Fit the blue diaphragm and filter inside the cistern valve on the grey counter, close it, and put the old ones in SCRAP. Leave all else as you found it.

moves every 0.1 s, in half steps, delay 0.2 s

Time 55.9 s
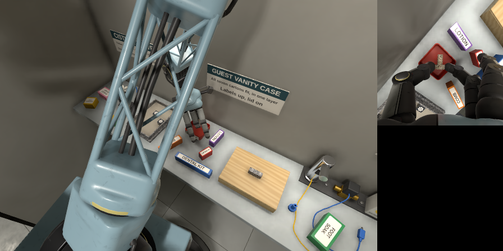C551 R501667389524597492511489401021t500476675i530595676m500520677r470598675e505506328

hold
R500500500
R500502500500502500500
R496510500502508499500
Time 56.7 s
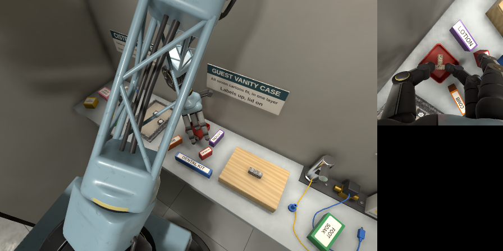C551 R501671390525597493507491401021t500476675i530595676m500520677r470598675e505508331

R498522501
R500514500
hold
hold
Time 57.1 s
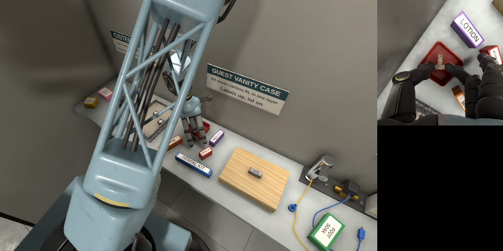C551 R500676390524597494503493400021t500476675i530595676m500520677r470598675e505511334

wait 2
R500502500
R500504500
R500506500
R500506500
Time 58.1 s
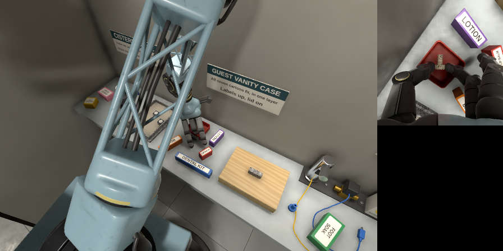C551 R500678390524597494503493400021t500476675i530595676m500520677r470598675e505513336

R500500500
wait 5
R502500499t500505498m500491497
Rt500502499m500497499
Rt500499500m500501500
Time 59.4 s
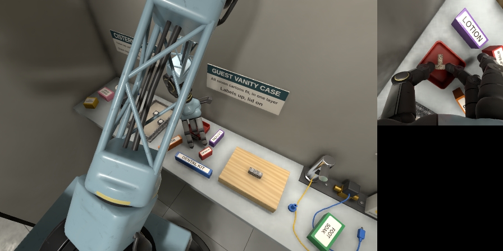C551 R500678390524597494503493400023t500475675i530595676m500522678r470598675e505513336

Rt500498500m500501500
Rt500498500
Rm500502500
hold
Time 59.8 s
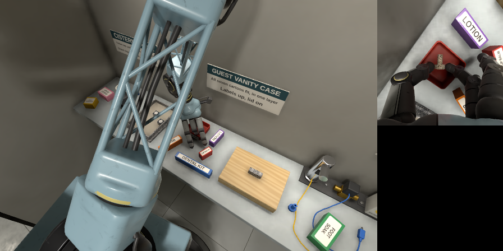C551 R500678390524597494503493400025t500474675i530595676m500523678r470598675e505513336

hold
hold
R499482498
R499464498m500501500
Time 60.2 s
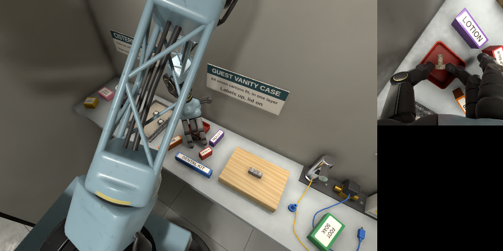C551 R500678390524597494503493400027t500473675i530595676m500523677r470598675e505513336

R497452499499498498500i500512494m500501500r500511494
R491450505499496498500t500500501i500530481m500500501r500527481
R471450515501492497500t500503501m500496501
R447454524501484495500m500496500
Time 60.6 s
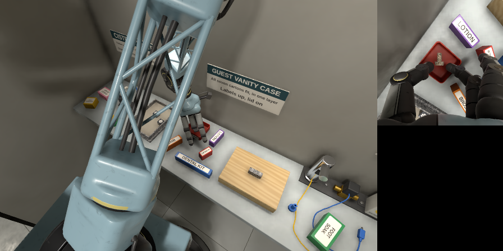C551 R500670390525597494504493400028t500473675i530601673m500524678r470603673e504509332

R424458533501472490500t500505500m500495500r500506495
R411462539504462486500t500502500m500497499
R409464538507452484500t500504499i500499501m500493498r500497503
R408466536509446483500t500502500i500500499m500499500r500499500
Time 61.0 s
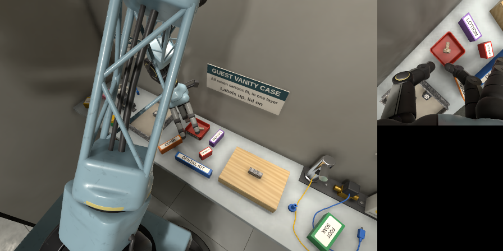C551 R487661396530595500520493402021t500476676i530624658m500520678r470625657e496504330

R408470536510444482500t500503499i500499500m500496499r500499501
R408472536511444484500t500501500i500501498m500502501r500502498
R409472538515444486500i500503497
R410472537516442488500i500503497
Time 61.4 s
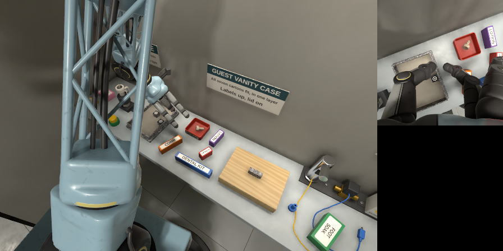C551 R467653404538590520556494417014t500479675i530620661m500517677r470624658e482500331

R410472537517442490500
R410474537518444492500i500503497
R412474536519444493500i500503497
R413474538520444495500i500503497
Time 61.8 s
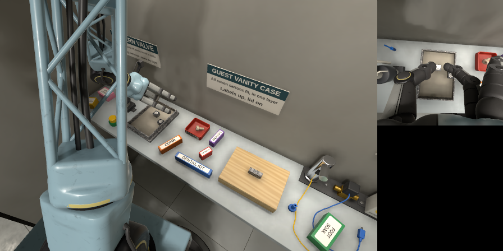C551 R447647413532583546585496448016t500479675i530618663m500518678r470625657e471497330

R414476539522444498500e509504504
R414478539521446499500i500505496e523512512
R416482538517452501500
R418486539514460504500
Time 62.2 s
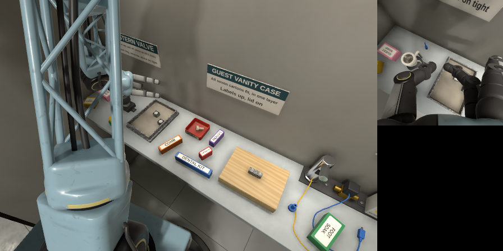C551 R427642422511574566599497487016t500479675i530616665m500518678r470625657e468496330

R433500533512472505500i500505496
R453510526508482505500i500505496
R477522516504490502500
R494526506
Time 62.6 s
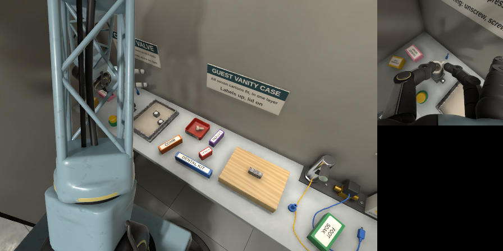C551 R410640429492568573599498513016t500479675i530622660m500518678r470625657e471500335

R501518502
Ri500502498
hold
hold
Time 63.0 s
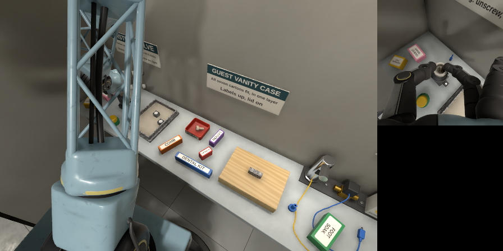C551 R408644431489567574599498516016t500479675i530623659m500518678r470625657e473505340

Rt500499500i500502498
R503504501t500500501i500503497
R503508501
R503508501t500501500
R501506502
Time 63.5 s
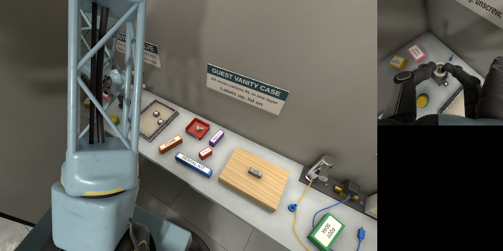C551 R408644431489567574599498516016t500479676i530622659m500518678r470625657e473506341

R500504500
R500506500
R502506499
R500500500
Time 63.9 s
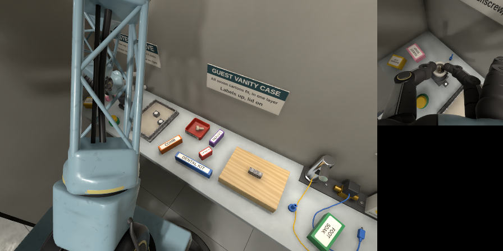C551 R408646431489567574599498516016t500479676i530622659m500518678r470625657e474507342

hold
hold
hold
hold
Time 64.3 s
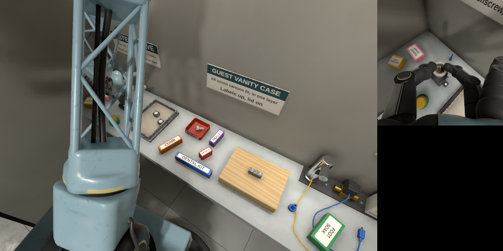C551 R408646431489567574599498516015t500480676i530622659m500518678r470625657e474507342

hold
R501496497
R502494496t500501500i500502498m500499500
Rt500505500m500495500
hold
R500498500t500505500i500503497m500495500
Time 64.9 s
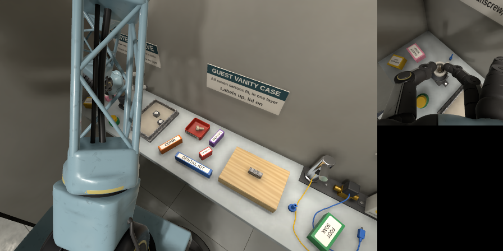C551 R408645431489567574599498516015t500480676i530622659m500518678r470625657e474506341

Rt500505500m500495500
Rt500505500m500495500
Rt500500501m500495500
Rt500501499m500499499
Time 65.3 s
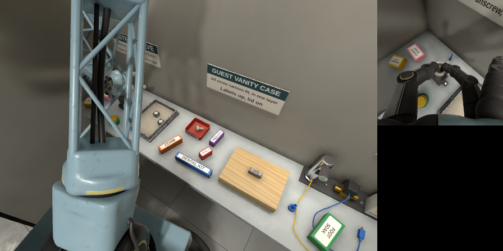C551 R409645431489567574599498516005t500485676i530621660m500513678r470625657e474506341

Rt500509496i500502498m500486494r500496503
Rt500518491i500498501m500474486r500493506
Rt500523488i500495504m500467480r500493506
Rt500525486i500494505m500464477r500492506
Rt500527485i500495504m500461475r500492506
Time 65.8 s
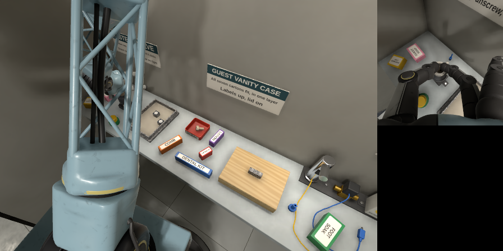C551 R409645431489567574599498516000t500487675i530619662m500509678r470621659e474506341

R500498500t500527485i500496503m500461474r500492506
Rr500492505
R500496500i500498502r500492505
Rm500460474r500492505
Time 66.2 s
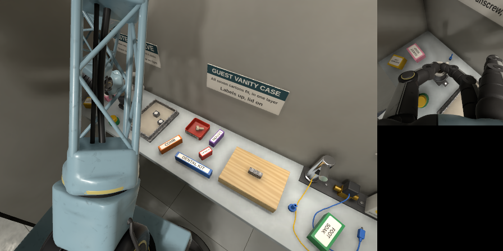C551 R408645431489567574599498516000t500488675i530611668m500509677r470612667e474506341

R500496500r500492505
R502494499i500497502r500491504
Ri500496503r500494503
R499496503t500522488i500496502m500467479r500496502
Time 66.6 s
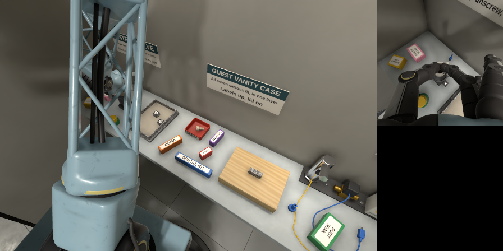C551 R408645431489567574599498516000t500488675i530608670m500509677r470603673e474506341

R499500503i500500499m500467478r500498501
R500496500t500520489i500502498m500469481r500499500
R500494500t500517491i500499500m500473484r500501499
R500488500t500514494i500496502m500478488r500504498
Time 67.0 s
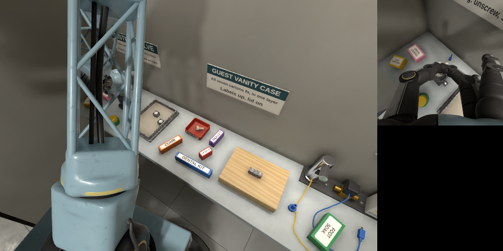C551 R409644431489567574599498516000t500491674i530604673m500505675r470596676e473505340

R500484500t500513494i500497501m500480489r500506497
R500484500t500514494i500500499m500478489r500507497
R500486500t500515493i500502499m500477488
R500490500t500516493m500476487r500503498
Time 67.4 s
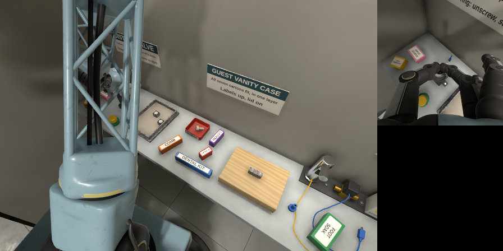C551 R409641431489567574599498516000t500490674i530602673m500506676r470599674e473503338

R500492500t500517492m500474486
Rt500511495i500491504m500482491r500492504
Rt500505497m500491495r500491504
Rt500499500i500491504m500500499r500491504
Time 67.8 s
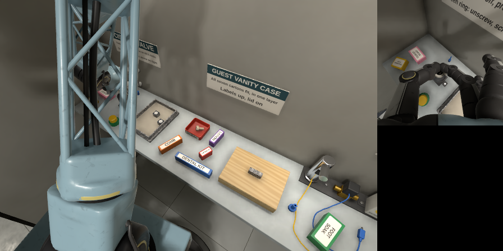C551 R409639431489567574599498516000t500490674i530604672m500507677r470604672e472501336

Rt500498500i500497501m500501500r500497501
Ri500503499r500504499
Rt500496500i500510495m500503500r500510495
Rt500492500i500521488m500509501r500517491
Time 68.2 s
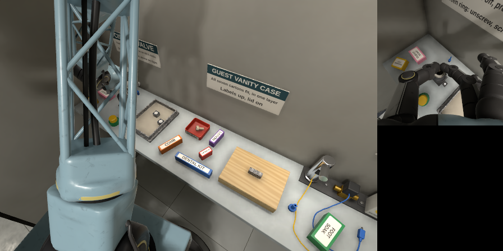C551 R409639431489567574599498516000t500488675i530595676m500509677r470595676e472501336

Rt500489501i500520487m500513502r500516490
Ri500516489m500510501r500516489
Ri500511492r500514489
Rt500498500
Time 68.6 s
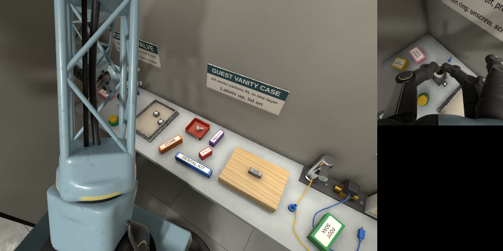C551 R409639431489567574599498516011t500481675i530612666m500516678r470610668e472501336

Ri500504496
hold
Rt500501500m500499500
hold
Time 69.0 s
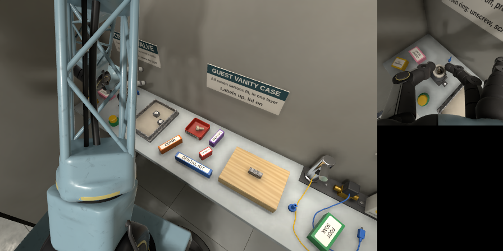C551 R409639431489567574599498516021t500477676i530623658m500521678r470624658e472501336

R502498499i500501500
R511492503i500500501
R520488507i500500501
R524494509
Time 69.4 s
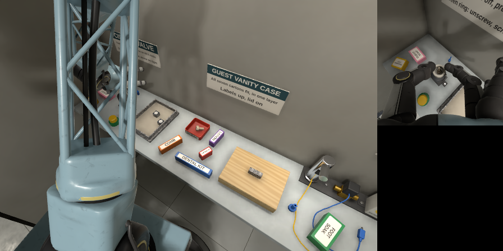C551 R409639431489567574599498516020t500477676i530625656m500521678r470624657e472501336

R522504510
R514506508i500501499
hold
hold
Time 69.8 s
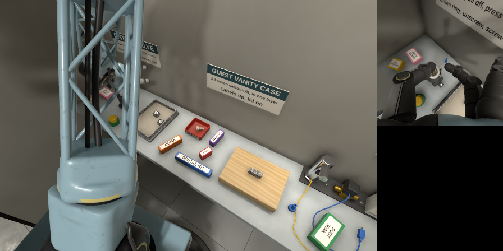C551 R414638433489567574599498516020t500477676i530623658m500520678r470624657e475501335

hold
hold
R500504500
R500508500
R500510500
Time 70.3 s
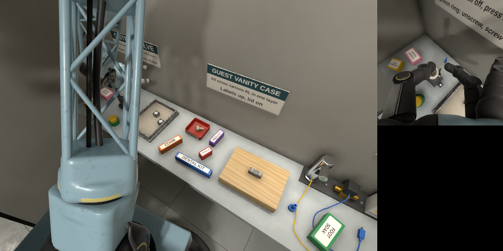C551 R414638433489567574599498516020t500477676i530623658m500520678r470624657e475501335

R500508500
R499508498
R500510500
R501510497
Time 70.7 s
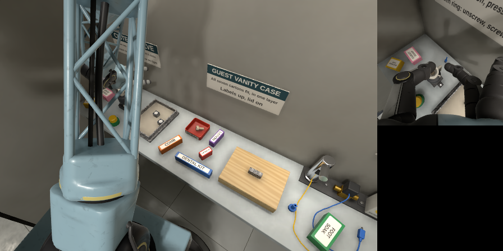C551 R414640433489567574599498516020t500477676i530623658m500520678r470624657e476502336

R501508495
R501506495
R501508497
R502510499
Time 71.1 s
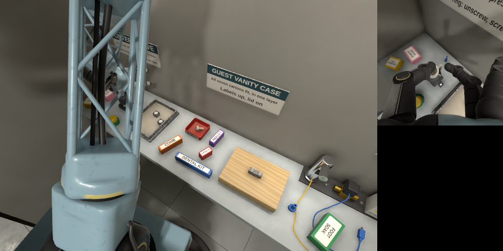C551 R414642433489567574599498516020t500477675i530623658m500520678r470624657e476504338

R502514499t500499501
R500500500500500500500
hold
Rt500498501
